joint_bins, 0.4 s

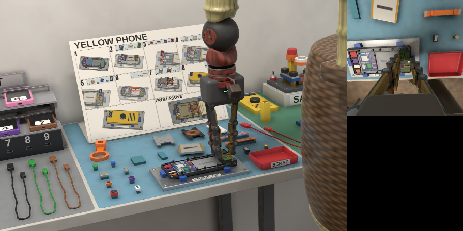R joints -17 29 51 95 -3 4 31, 436 121 852, 2 0 -100, -20 -98 0, 25. Torso joints 412. Base. Camera -623 825 1386, 83 -45 -33, -50 -87 -7

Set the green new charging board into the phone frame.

128 131 129 126 127 127 130 44 128 128 128 128
